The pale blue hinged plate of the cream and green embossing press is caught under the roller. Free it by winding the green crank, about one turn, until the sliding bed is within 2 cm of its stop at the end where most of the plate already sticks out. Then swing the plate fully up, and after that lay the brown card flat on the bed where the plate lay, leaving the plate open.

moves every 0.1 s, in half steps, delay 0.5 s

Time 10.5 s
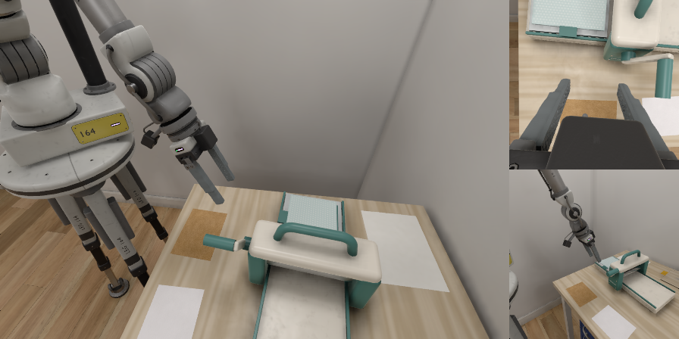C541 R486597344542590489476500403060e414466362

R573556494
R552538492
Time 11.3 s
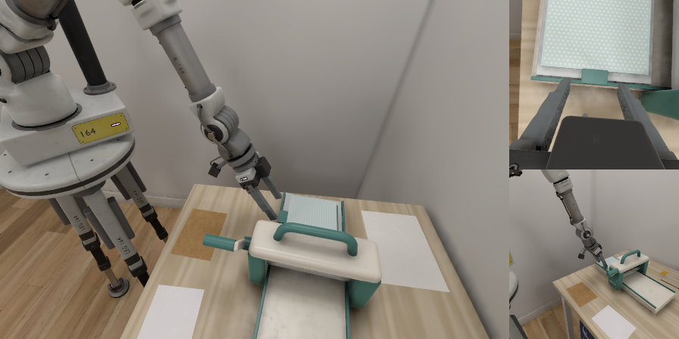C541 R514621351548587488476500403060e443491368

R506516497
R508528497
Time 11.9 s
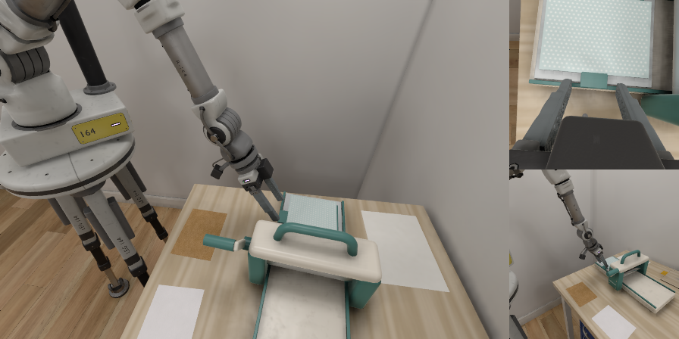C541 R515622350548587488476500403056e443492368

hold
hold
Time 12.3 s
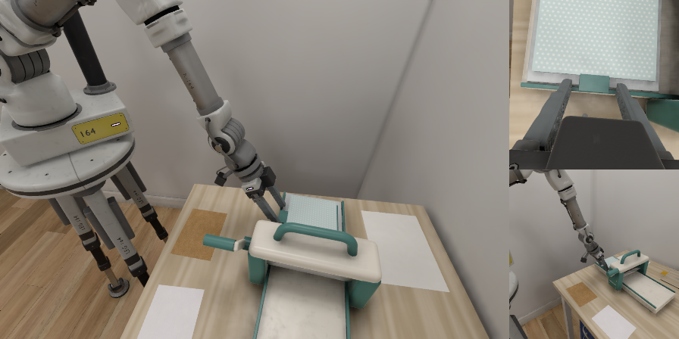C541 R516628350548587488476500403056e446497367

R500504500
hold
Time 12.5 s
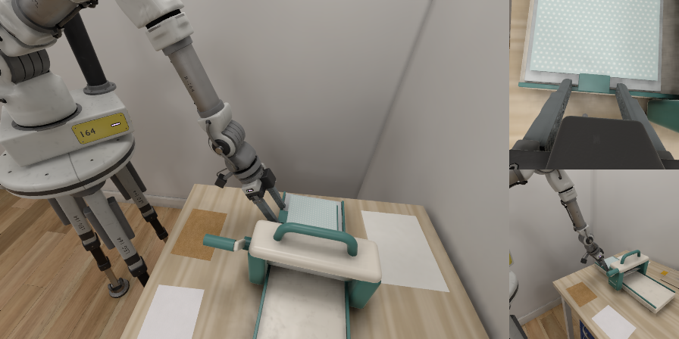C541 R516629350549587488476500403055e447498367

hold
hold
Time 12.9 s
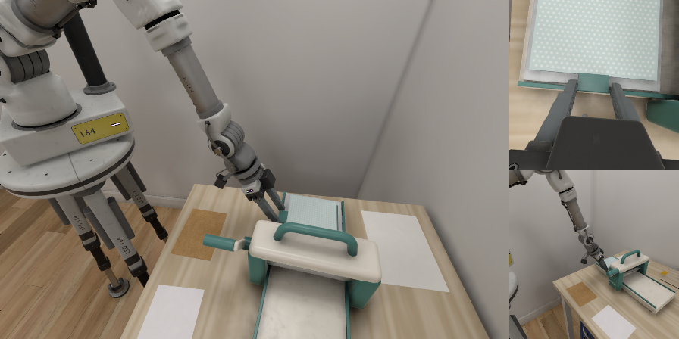C541 R516629350549587489477500403039e446498366

R507456499
R511442497
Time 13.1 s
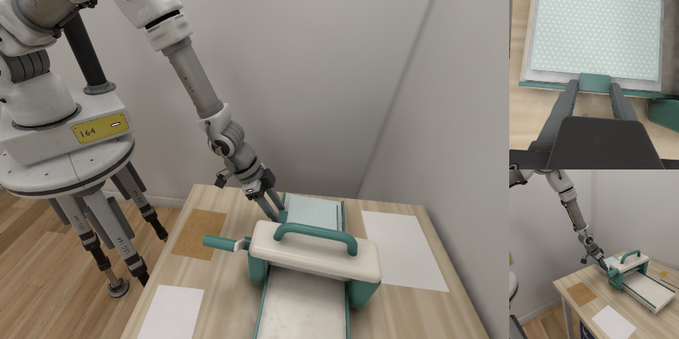C541 R516629350549587488477500403039e447498366

R523428494499500501500
R532420493500500503500
R545418488
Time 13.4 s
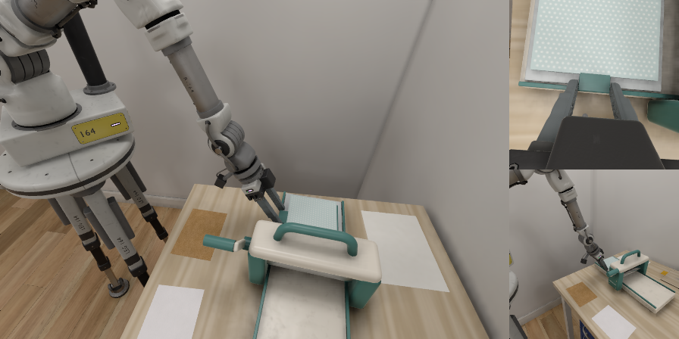C541 R516628350549587488477500403039e446498367

R555424487500500500500
R563430484500500500500
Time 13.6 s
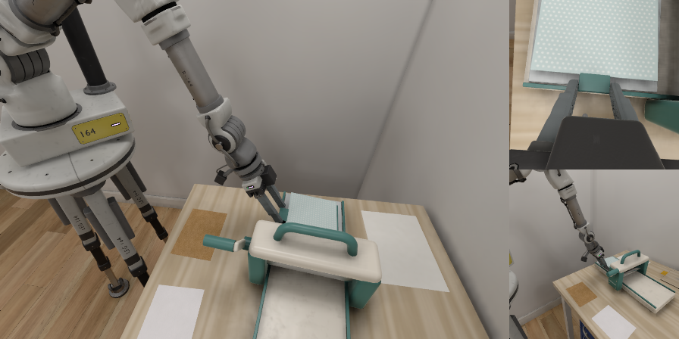C541 R517625350548587489477500403040e445495367

R571440482499500501500
R578450481500500503500
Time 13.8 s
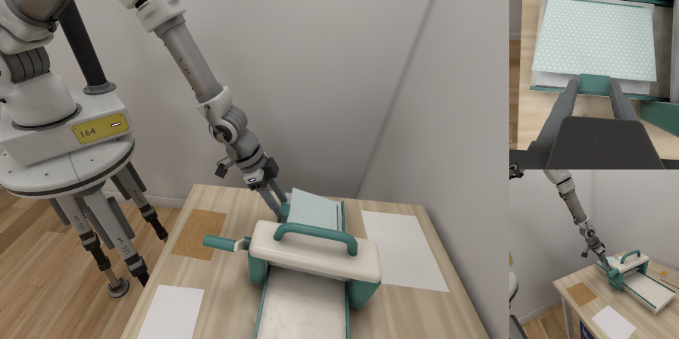C541 R518619350547588489477500403040e443491368

R580460481
R585472479500500503500
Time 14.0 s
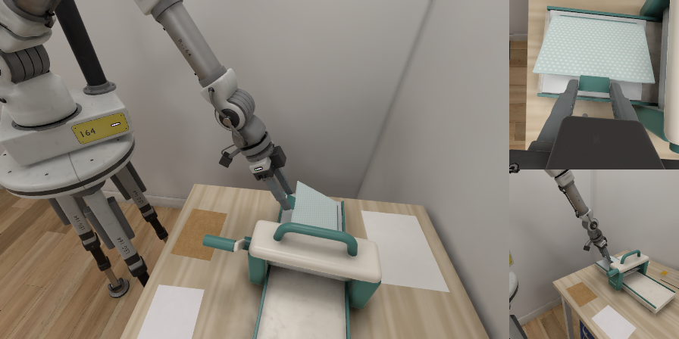C541 R521611349545588489477500403040e441488369

R589482478500500503500
R592494478
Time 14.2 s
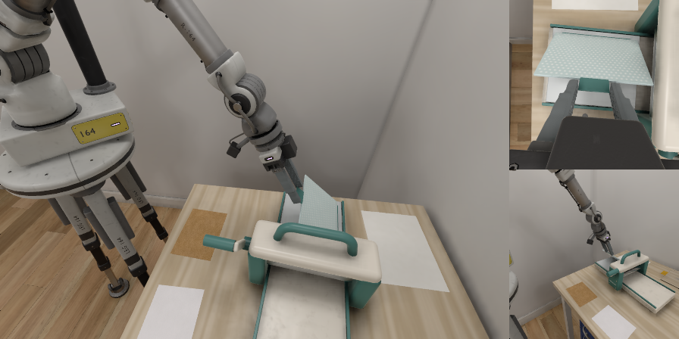C541 R526604348545589489476500403040e440486369

R587504479501500501500
R572510484500500503500
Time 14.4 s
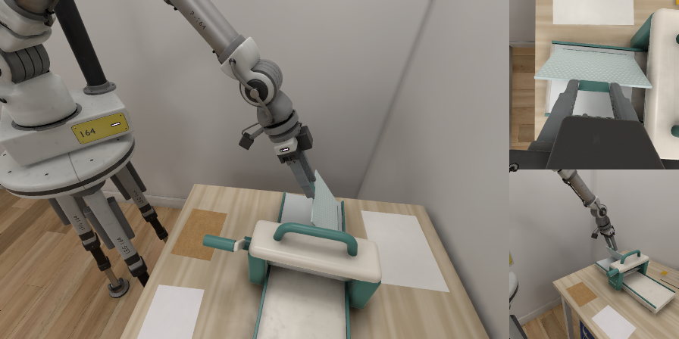C541 R533598346544589489476500403040e441488370

R551512488
R528510494
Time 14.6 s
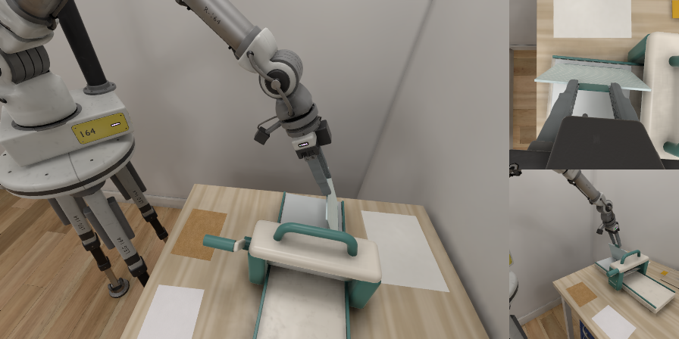C541 R541594344543590490476500403040e444492369

hold
hold
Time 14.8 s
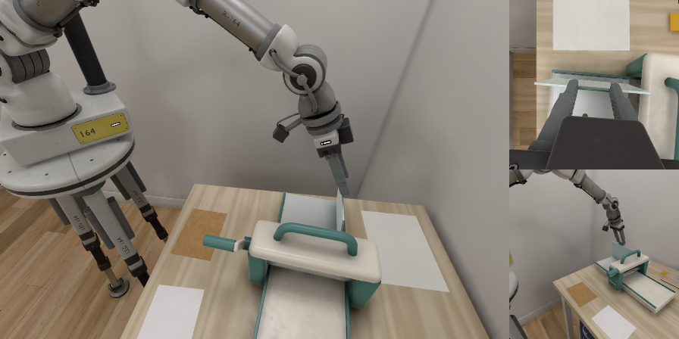C541 R550593342542590490476500403040e448500368

hold
R500504500500500500510
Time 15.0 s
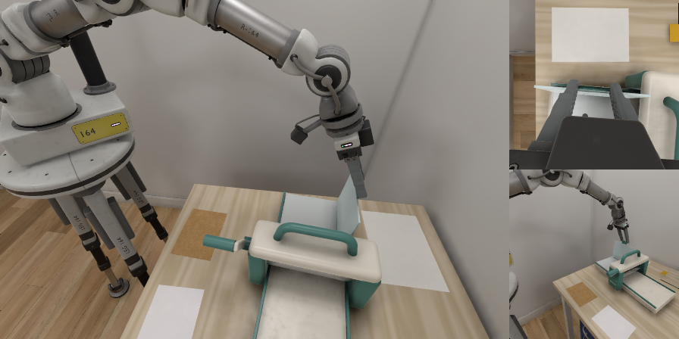C541 R557593340541591490476500403040e452510368

R500504500500500500507
hold
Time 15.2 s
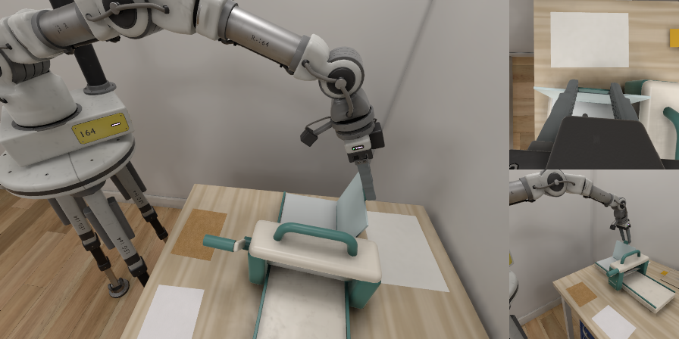C541 R560594339541591490476500403040e454516367

hold
R499496501500500500503
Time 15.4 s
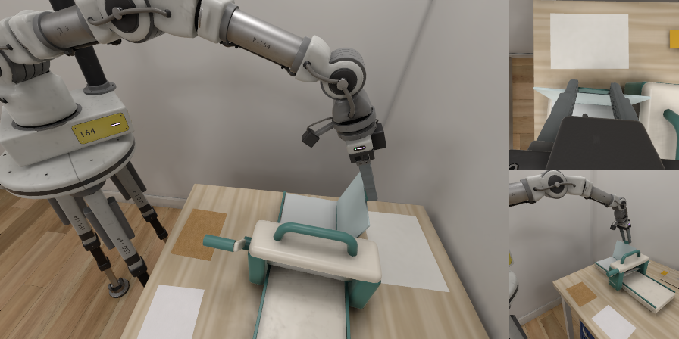C541 R560594339541591490476500403040e454517367

R492482503
R482470504501504499476
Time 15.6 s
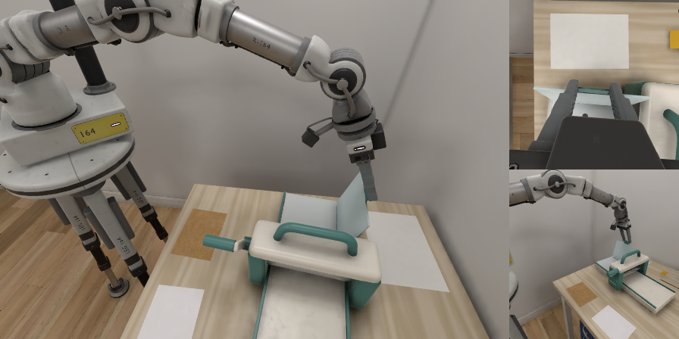C541 R560594339541591490476500403040e454517367

R466472506504514493500
R452488509508526486500
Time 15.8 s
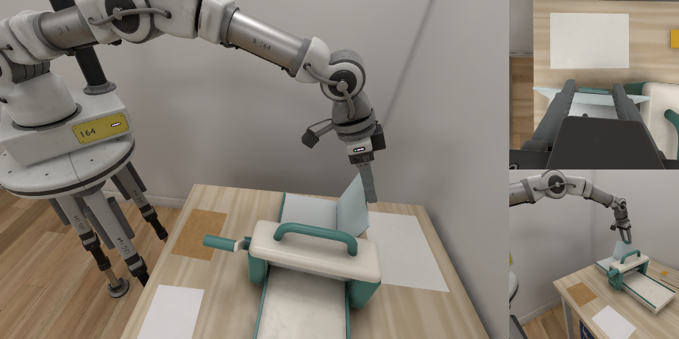C541 R560595339541591490476500403046e454517367

R444502509510534482500
R444508509510538482500
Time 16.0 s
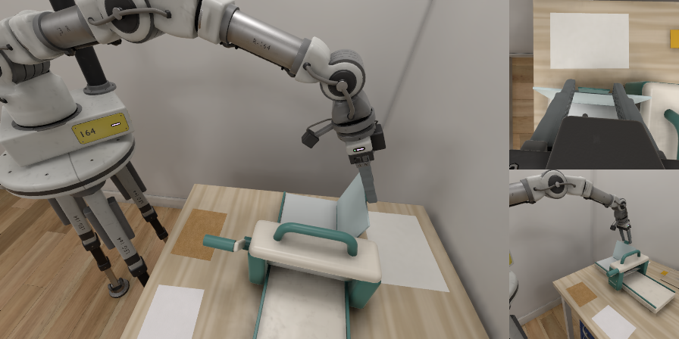C541 R560595339541591490476500403049e454516367

R446512509508536483500
R448512508511536483500
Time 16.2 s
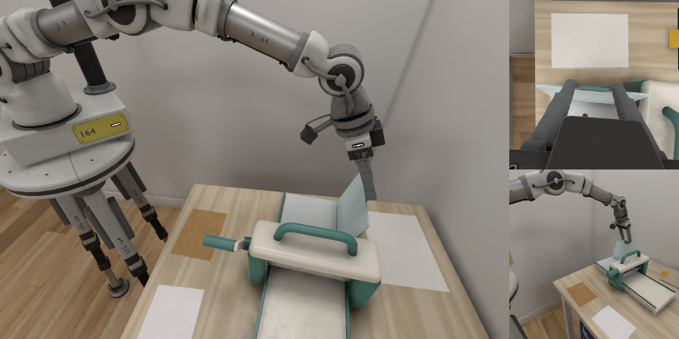C541 R559592340541591490476500403041e453512368

R446512506511536483500
R445512505511538483500
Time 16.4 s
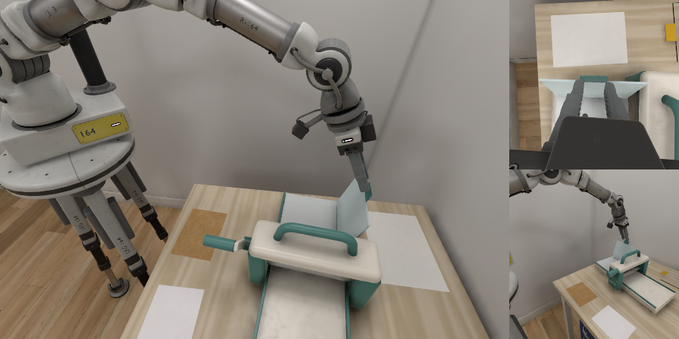C541 R555590340544589489469503405025e450503369

R446514509510536482500
R445512508510536482500
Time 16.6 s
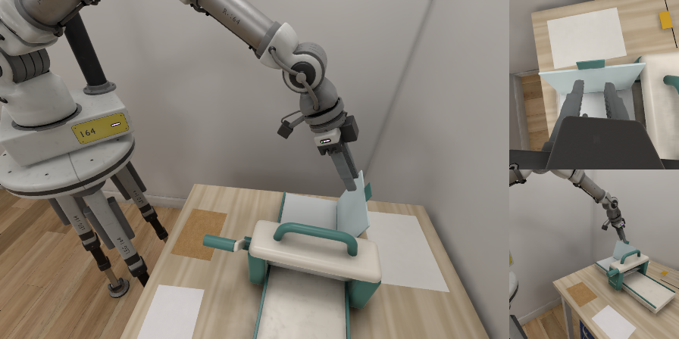C541 R550591341549586486458509410025e446495371

R445512505510536482500
R445512505508536483500
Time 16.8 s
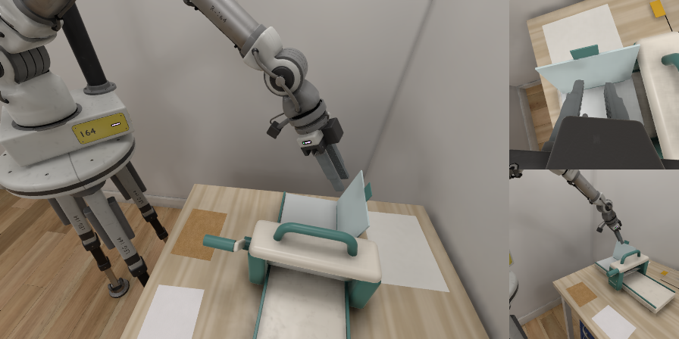C541 R545592342552584483448514416025e444490375

R445512505508536483500
R446512506510536482500
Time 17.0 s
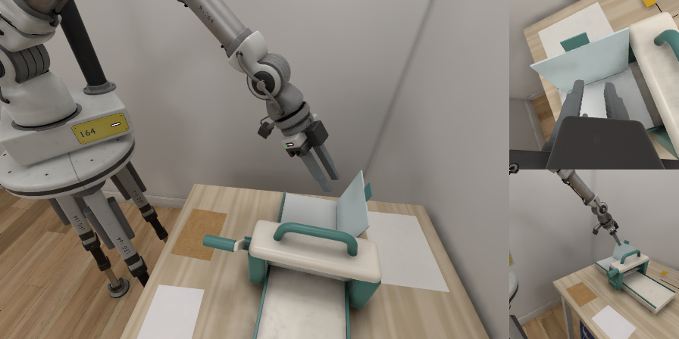C541 R539593343554581479439521423025e442487378

R445514505510538482500
R443516503510538482500
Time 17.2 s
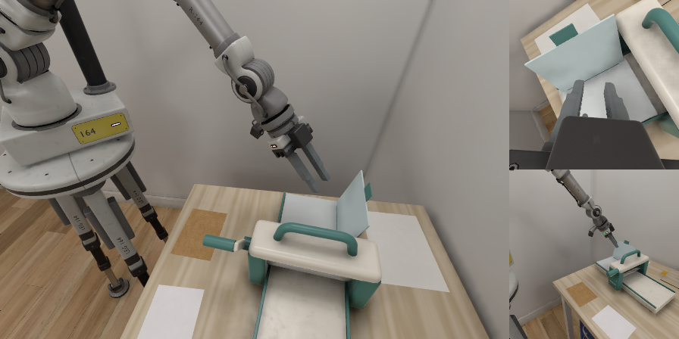C541 R534594343557579475432528432025e441484382

R445516505511536483500
R445516502510536482500
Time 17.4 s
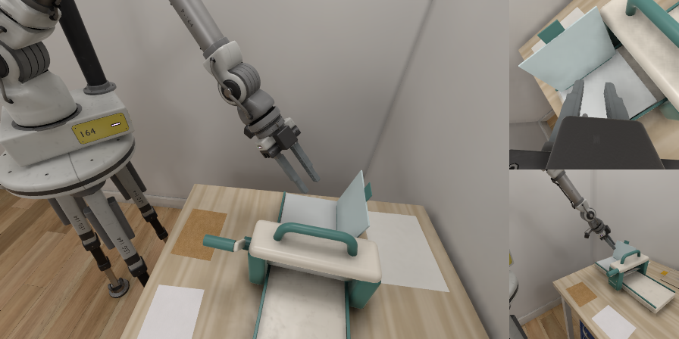C541 R529595344558576471426534441025e440483386

R445520502510536482500
R445522505508536483500
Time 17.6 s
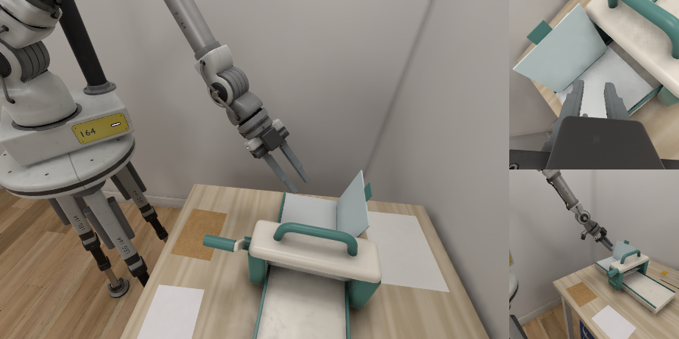C541 R524596345559573466422540451025e439482389

R443524503510536482500
R443524501510536482500
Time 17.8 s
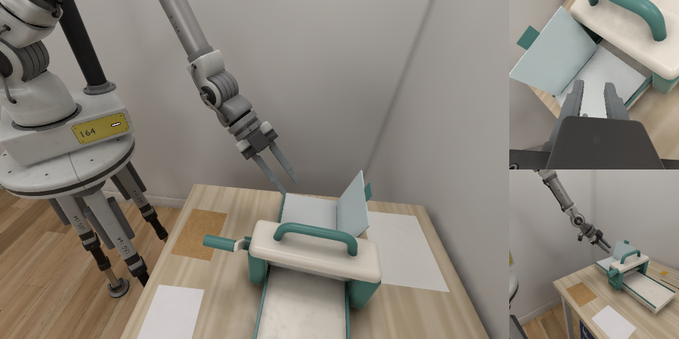C541 R518598345559571461420546463025e439481392

R442528499510536482500
R443528498510536484500
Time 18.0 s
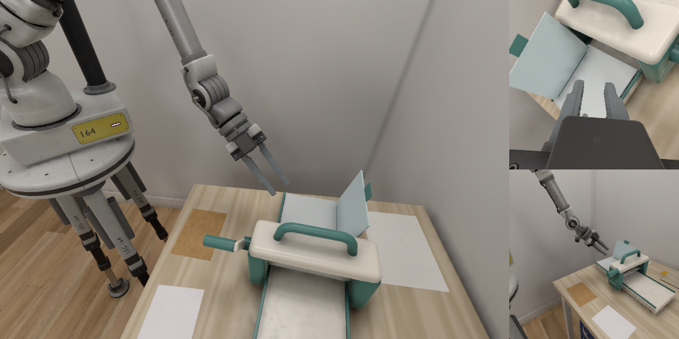C541 R513599345558569457419553474025e439481394

R442530499511536483500
R443532498510536482500
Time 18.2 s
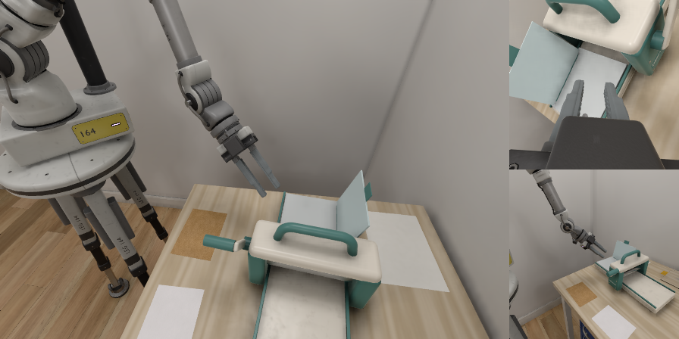C541 R508601346557567452420558486025e439482395

R443536498510536482500
R443538498510538482500
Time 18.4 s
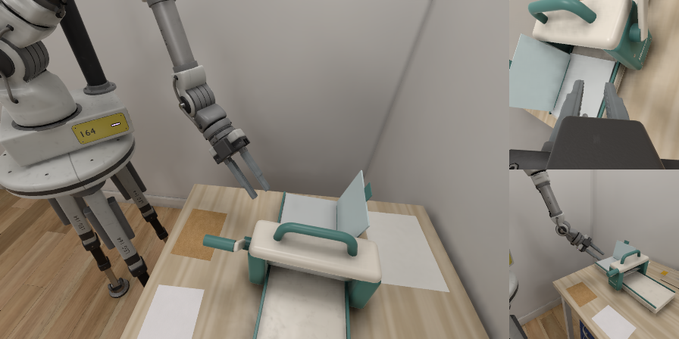C541 R502603346555565447423564497025e440483396

R442540496510538482500
R442540496510536482500
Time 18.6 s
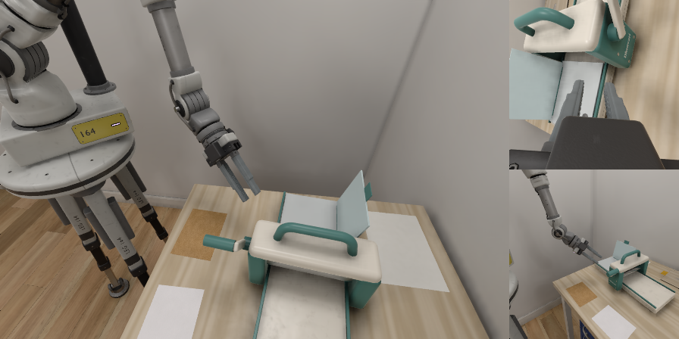C541 R497606346552563443427568508025e441484397

R442540496510536482500
R442540496510536482500
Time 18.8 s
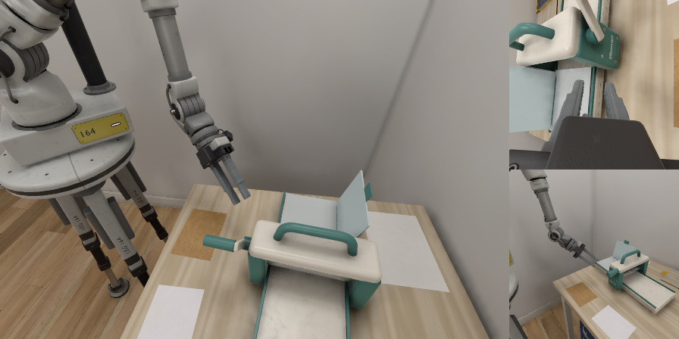C541 R491609345549562439433571519025e443486397

R442540496510536482500
R443540498510534484500
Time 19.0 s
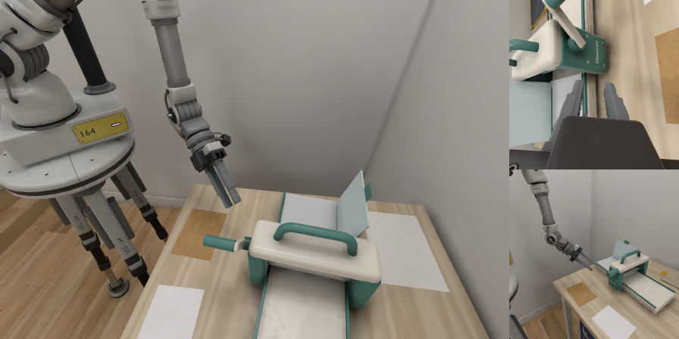C541 R486613345545562435440575529025e445489397

R452532498508530486500e514530497
R467524499506520491500
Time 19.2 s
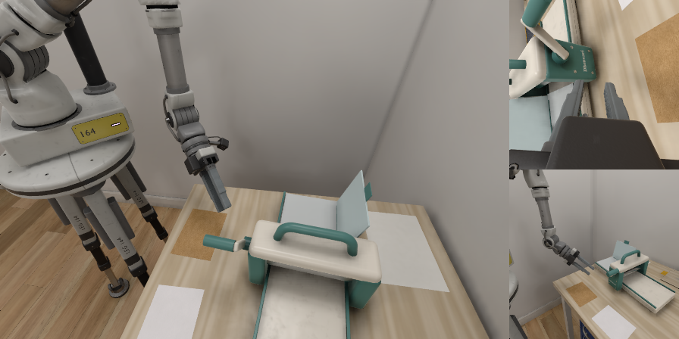C541 R480616345541561432449577539025e447493396

R483512500503510494500
hold
